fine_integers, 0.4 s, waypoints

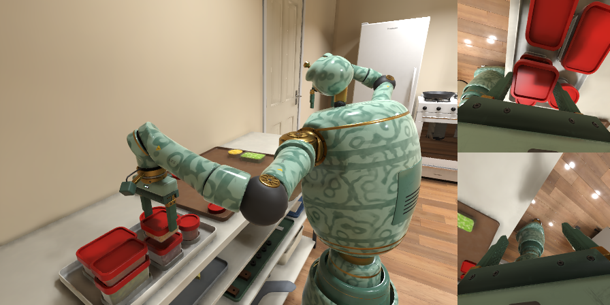R 412 -369 273, 1 0 -100, -42 -91 0, 110. L 221 632 122, 1 0 -100, 95 30 1, 79. Base. Camera -325 814 484, 76 -57 -33, -61 -79 -5
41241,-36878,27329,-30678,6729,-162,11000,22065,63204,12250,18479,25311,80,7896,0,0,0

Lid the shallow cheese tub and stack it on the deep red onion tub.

41205,-36886,27315,-30677,6733,-151,11000,22088,63363,10926,18473,25325,82,6903,1,1,2
